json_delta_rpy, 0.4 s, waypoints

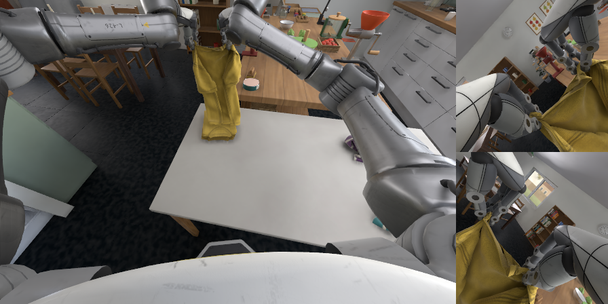R 840 -65 1184, 39 0 -92, 87 35 36, 1, tips 17 40 136, 25 57 136, 7 57 137, -11 51 132. L 839 72 1187, 39 0 -92, -87 34 -37, 0, tips 17 -44 135, 27 -58 137, 6 -48 133, -11 -51 132. Base. Camera 132 -6 1411, 60 -5 -80, -9 -100 0

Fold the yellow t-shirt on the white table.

{"right": {"position": {"x": -31.3, "y": 1.9, "z": 26.0}, "rotation": {"roll": 0.0, "pitch": 0.6, "yaw": -0.1}, "grip": 0.00, "thumb": {"thumb_x": 3.0, "thumb_y": 25.8, "thumb_z": -10.0}, "index": {"index_x": -3.4, "index_y": -15.9, "index_z": -6.3}, "middle": {"middle_x": -0.8, "middle_y": -9.2, "middle_z": -4.5}}, "left": {"position": {"x": -31.3, "y": 2.6, "z": 27.6}, "rotation": {"roll": 0.0, "pitch": 0.8, "yaw": 0.0}, "thumb": {"thumb_x": 2.0, "thumb_y": -22.1, "thumb_z": -8.9}, "index": {"index_x": -5.0, "index_y": 16.4, "index_z": -6.7}, "middle": {"middle_x": -0.2, "middle_y": 1.9, "middle_z": -0.9}, "ring": {"ring_x": 0.0, "ring_y": 0.1, "ring_z": 0.0}}, "base": {"forward": 0.1, "left": 0.1, "turn_left": 0.0}}
